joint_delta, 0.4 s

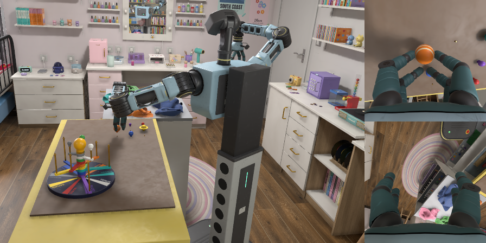R joints 15 130 -8 102 -50 91 94, 354 -442 371, 0 0 -100, 0 100 0, 112, tips 19 -66 131, 19 66 131, -19 66 131, -19 -66 131. L joints 52 57 -59 96 -110 90 -7, 478 307 65, 1 0 -100, 75 -66 0, 31, tips 19 22 131, 19 -25 131, -19 -11 128, -19 11 128. Torso joints 722. Base. Camera -1008 1180 766, 70 -62 -36, -65 -76 5

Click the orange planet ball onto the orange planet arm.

R501500499501500500500500i500500500m500500500 L484678571644606528656485t500491498i500514496m500501500r500499499 B500500500
